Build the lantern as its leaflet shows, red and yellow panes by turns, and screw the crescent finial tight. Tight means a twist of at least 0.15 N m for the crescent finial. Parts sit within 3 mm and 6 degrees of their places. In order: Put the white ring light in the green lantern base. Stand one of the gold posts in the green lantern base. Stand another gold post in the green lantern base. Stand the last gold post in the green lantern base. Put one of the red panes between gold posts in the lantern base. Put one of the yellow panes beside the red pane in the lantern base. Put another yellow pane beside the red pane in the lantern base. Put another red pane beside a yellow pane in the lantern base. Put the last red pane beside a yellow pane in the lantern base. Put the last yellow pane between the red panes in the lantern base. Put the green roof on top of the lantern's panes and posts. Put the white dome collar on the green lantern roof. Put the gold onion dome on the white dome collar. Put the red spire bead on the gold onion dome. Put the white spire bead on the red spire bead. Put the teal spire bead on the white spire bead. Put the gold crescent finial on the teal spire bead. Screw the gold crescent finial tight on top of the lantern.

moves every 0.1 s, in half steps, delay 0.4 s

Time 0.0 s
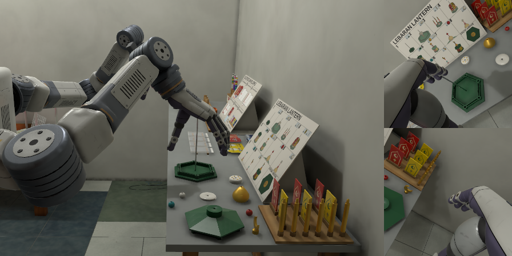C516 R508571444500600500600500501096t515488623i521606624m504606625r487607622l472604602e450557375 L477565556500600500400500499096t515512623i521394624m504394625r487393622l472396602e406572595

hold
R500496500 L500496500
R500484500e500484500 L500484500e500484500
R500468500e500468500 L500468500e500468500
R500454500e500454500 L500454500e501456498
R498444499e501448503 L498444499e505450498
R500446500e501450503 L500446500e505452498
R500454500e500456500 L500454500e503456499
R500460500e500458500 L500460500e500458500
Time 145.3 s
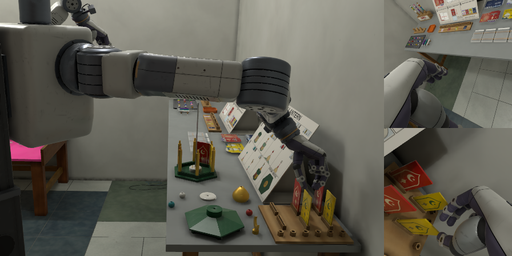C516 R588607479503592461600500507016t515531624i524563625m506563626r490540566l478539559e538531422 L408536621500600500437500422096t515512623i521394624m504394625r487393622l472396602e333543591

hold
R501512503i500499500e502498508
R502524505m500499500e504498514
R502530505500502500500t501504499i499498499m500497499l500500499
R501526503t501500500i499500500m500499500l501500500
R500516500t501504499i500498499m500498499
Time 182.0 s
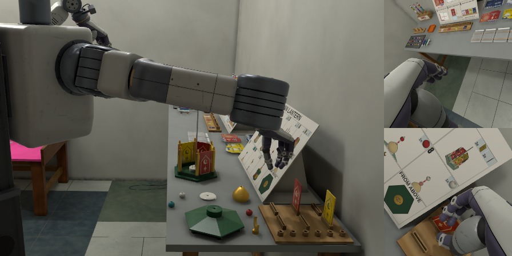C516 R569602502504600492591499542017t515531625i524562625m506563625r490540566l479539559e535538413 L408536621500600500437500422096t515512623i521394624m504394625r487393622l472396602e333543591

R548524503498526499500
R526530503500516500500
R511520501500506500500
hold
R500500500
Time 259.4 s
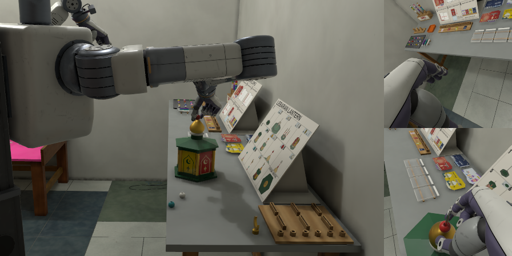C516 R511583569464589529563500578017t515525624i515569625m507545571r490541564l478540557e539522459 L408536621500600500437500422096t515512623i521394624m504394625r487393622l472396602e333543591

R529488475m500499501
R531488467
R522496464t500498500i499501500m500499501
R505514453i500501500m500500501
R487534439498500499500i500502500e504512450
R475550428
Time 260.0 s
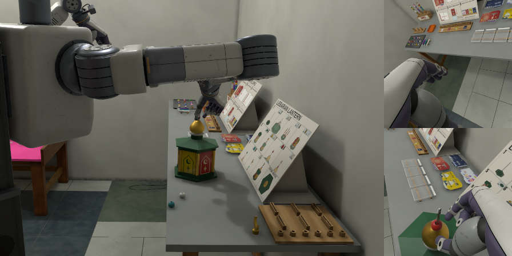C516 R514582566464589529563500578016t515525624i515569625m506544573r490541566l479539559e539521455 L408536621500600500437500422096t515512623i521394624m504394625r487393622l472396602e333543591

R472558421
R471568419498500499500
R470572420
R470574425498500499500
R471578428498500499500e492540451
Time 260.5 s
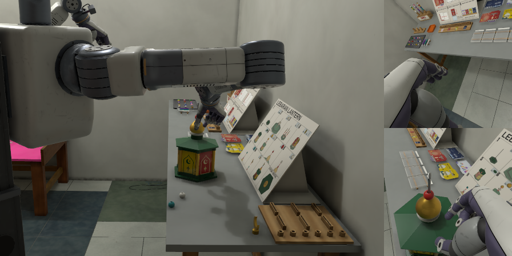C516 R513589551465589529563500577019t515523624i515571625m506544574r490541566l479539559e540524443 L408536621500600500437500422096t515512623i521394624m504394625r487393622l472396602e333543591

R473580429e490538456
R474582429498500499500e488538459
R477580433e487538461
R480578439e488534468
R486566458
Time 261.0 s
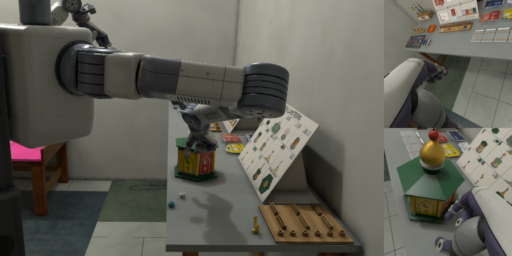C516 R505608531466590528563500577019t515523624i515571625m506544574r490541566l479539559e539535429 L408536621500600500437500422096t515512623i521394624m504394625r487393622l472396602e333544591

R492550477
R498530492
hold
R500502500499500497500
hold
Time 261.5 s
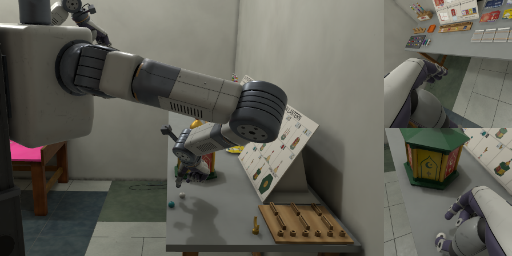C516 R501626517467590527563500577019t515523624i515571625m506544574r490541566l479539559e536544420 L408536621500600500437500422096t515512623i521394624m504394625r487393622l472396602e333543591

R500500500500500500500
R502506501t501503500i500499500
R504518502500500500500t501507499i501494499m500500498r500500498l500500499
R503528504t501501500i500499500m500499500r500499500l500500501
R501532503t500504499i500496499m500500499r500500499l500500499
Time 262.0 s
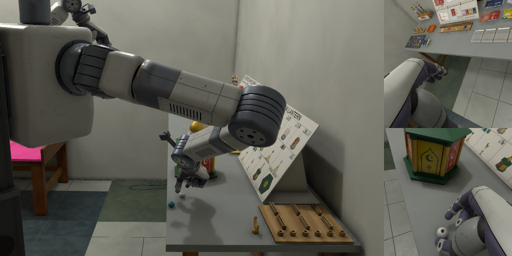C516 R500629516467591527563500577019t515523624i515571625m506544574r490541566l479539559e536546420 L408536621500600500437500422096t515512623i521394624m504394625r487393622l472396602e333543591

R500524500t500499500i500501500m500500501r500500501l500500501
R498512499t500504500i500496500m500500499r500500499l500500499
Rt500506499i500494499m500500497r500500497l500500497
Rl501500497
Rt499501501i499499501m500500502r500500502l500500502
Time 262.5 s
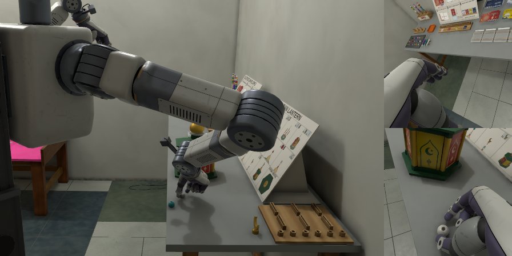C516 R501635517467591527563500577013t515527623i516567624m506543573r490540565l479539559e536549422 L408536621500600500437500422096t515512623i521394624m504394625r487393622l472396602e333543591

Rt500498501i500502501r500500503l500500503
Rt500503500i500497500m500500501r500500501l500500501
Rt501510497i501490497m500500497r500500497l501500497
hold
Rt501509498i501491498m500500497r500500497
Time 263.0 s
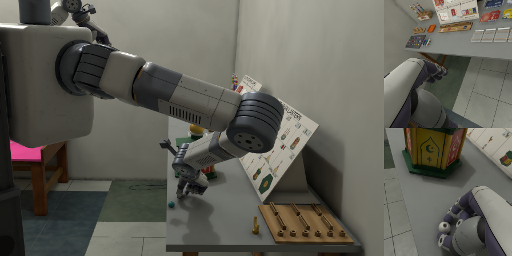C516 R501635517467591527563500577008t515531624i515565625m506543572r490540564l479539558e536550422 L408536621500600500437500422096t515512623i521394624m504394625r487393622l472396602e333543591

Rm500500497r500500497l500500498
Rm500500497l500500498
Rt501510497i502490497m500500497r500500497l500500498
R500498500m500500497r500500497l500501498
R500484500
R502468501m500500497r499501498l500501498
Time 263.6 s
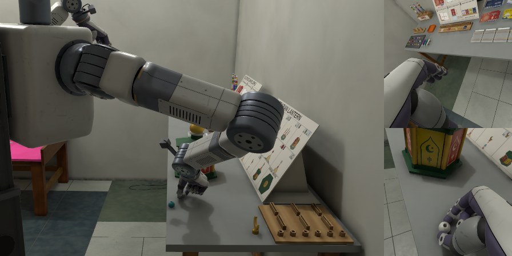C516 R501635517467591527563500577005t515533624i515563625m506543570r490540562l479539556e536550422 L408536621500600500437500422096t515512623i521394624m504394625r487393622l472396602e333543591

R502450510
R502440522e508468506
R507426538i501490497m500501499r500501499l500501499e512460520
R510416549
R509410555
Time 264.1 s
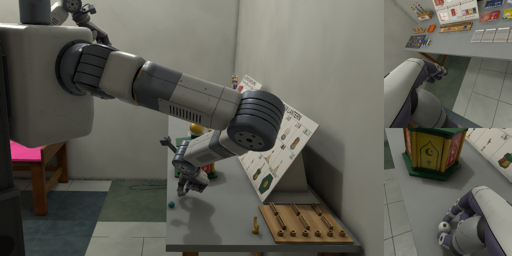C516 R501632517467591527563500577005t515533624i516563625m506543565r490540558l479540553e536548421 L408536621500600500437500422096t515512623i521394624m504394625r487393622l472396602e333543591

R508408557m500501500r500502499
R510408558
R513408557e510450540
R514410558e505446541
R515412560e503448545
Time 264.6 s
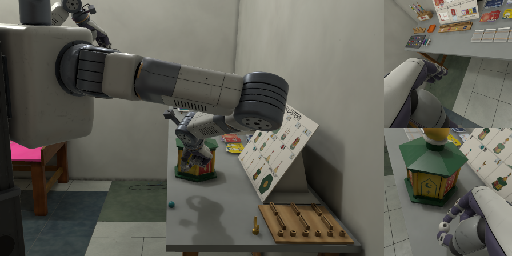C516 R503613526467591527563500577005t515533624i516563625m507544563r490541556l478542551e538539425 L408536621500600500437500422096t515512623i521394624m504394625r487393622l472396602e333544591

R517414561e500452546
R519410562e499448540
R518412560
R518414560
R515424565
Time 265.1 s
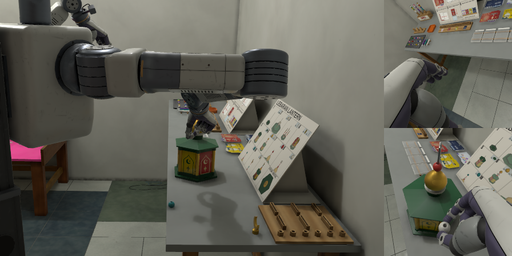C516 R505592540467591527563500577006t515533624i516563625m507545563r490543556l478542551e540526435 L408536621500600500437500422096t515512623i521394624m504394625r487393622l472396602e333543591

R511438567
R506462565
R503488554
R501508537
R501518519e498502521
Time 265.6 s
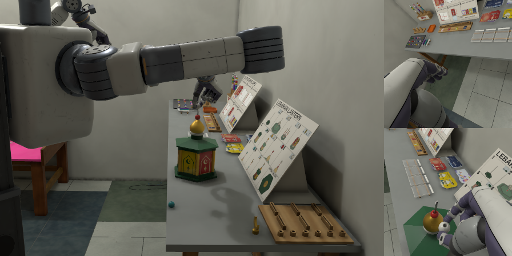C516 R510568557467590527563500577006t515533624i516563625m507545563r490543556l478542551e539515447 L408536621500600500437500422096t515512623i521394624m504394625r487393622l472396602e333544591

R502516505
hold
hold
hold
hold
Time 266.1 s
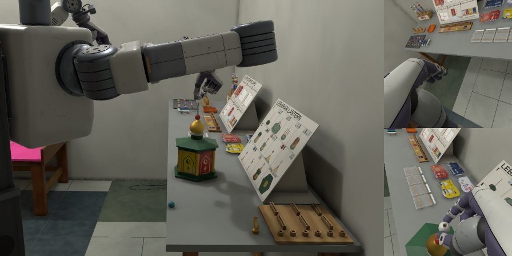C516 R511564569467591527563500578006t515533624i516563625m507545563r490543556l478542551e537513457 L408536621500600500437500422096t515512623i521394624m504394625r487393622l472396602e333544591

R500502500502500501500
R500506500504500502500
R501512498505500503500
R501512498
R500512500
R500512500
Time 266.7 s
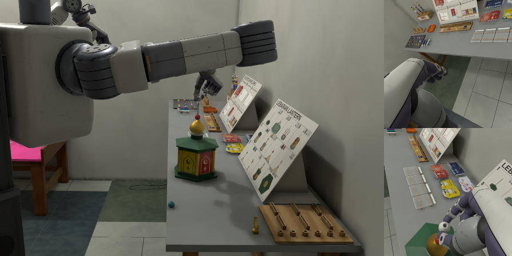C516 R511566569467590527563500577006t515533624i516563625m507545563r490543556l478542551e537513458 L408536621500600500437500422096t515512623i521394624m504394625r487393622l472396602e333543591

R500510500
hold
R500502500
hold
hold
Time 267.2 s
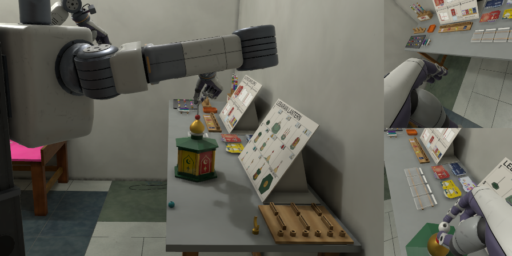C516 R511568569466589529563499577006t515533624i516563625m507545563r490543556l478542551e538516457 L408536621500600500437500422096t515512623i521394624m504394625r487393622l472396602e333543591

R500518500
R500534500499500502500
R498544499
R500538500499500502500
R498526499e500506504
R500514500
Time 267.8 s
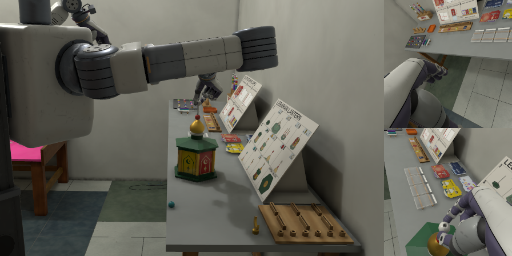C516 R511570569466589529563499577006t515533624i516562625m507545563r490543556l478542551e538516457 L408536621500600500437500422096t515512623i521394624m504394625r487393622l472396602e333543591

hold
R500504500
R500504500
hold
hold
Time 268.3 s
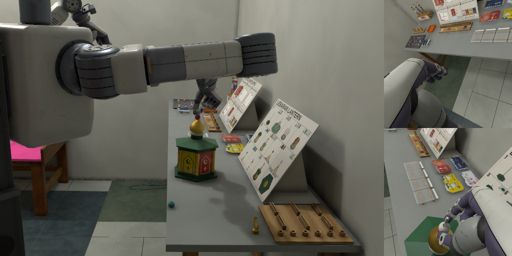C516 R511578569465589529563500577006t515533624i516562625m507545563r490543556l478542551e538520458 L408536621500600500437500422096t515512623i521394624m504394625r487393622l472396602e333543591

Rt500505499i500495499
Rt500499500i500499500
Rt500498500i500502500
Rt500496500i500504500
Rt500496500i500504500
Rt500496500
Rt500497500i500502500m500499505r500499502l500499501
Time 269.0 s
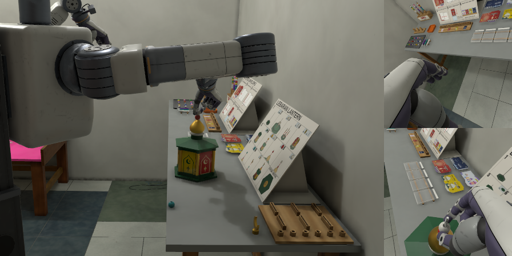C516 R511578569465589529563500577007t515532624i515563625m507545563r490543556l478542551e538520458 L408536621500600500437500422096t515512623i521394624m504394625r487393622l472396602e333543591

Rt500497500m500498507r500498506l501498505
Ri500501500m500498508r500498505l500499504
Rm500500506r500497505l500499503
Rr500498503l501498503
Rm500500502r500499503
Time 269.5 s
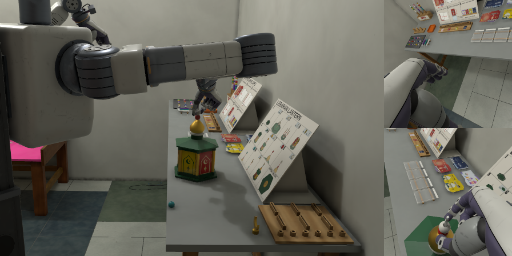C516 R511579569465589529563500577014t515526624i515568625m507544566r490542557l478541552e538520458 L408536621500600500437500422096t515512623i521394624m504394625r487393622l472396602e333543591

Rm500500502l501499502
Rl500500501
Rr500501501
R504500497r500501501l500501501
R514494487r500501501
R527488476r500500501l500501501
R530488469r500500501
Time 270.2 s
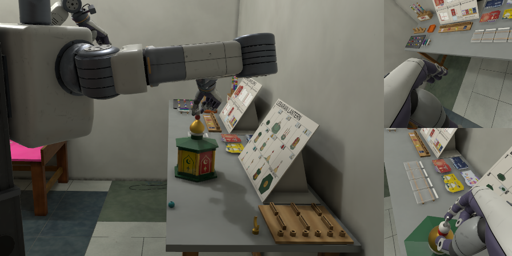C516 R511578569465589529563500577016t515525624i515569625m507543574r490539564l479538558e538520458 L408536621500600500437500422096t515512623i521394624m504394625r487393622l472396602e333543591

R524496468
R507512461
R492530452t500499500i499501500
R477548438e504522450
R472558426498500499500i500501500e503526445
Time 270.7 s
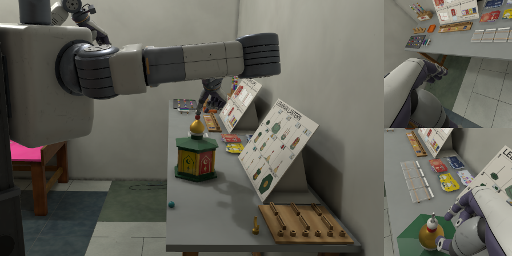C516 R515577565465589529563500577016t515525624i515569625m507543574r490540566l479539559e539520453 L408536621500600500437500422096t515512623i521394624m504394625r487393622l472396602e333543591

R468562419e501532439
R468564419e498534440
R467562421
R467564421498500499500
R468564419
